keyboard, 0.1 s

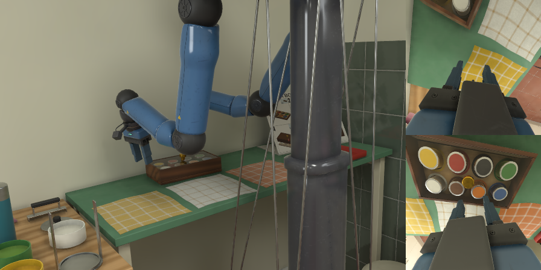R -73 421 1615, -1 100 0, 66 1 75, 45. L -236 400 1419, 13 98 15, 72 1 -69, 48. Base. Camera 537, -1 22 97, 100 6 0

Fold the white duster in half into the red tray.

R> d7 f1 s5 q4 L> d6 f3 s1 e1 x3
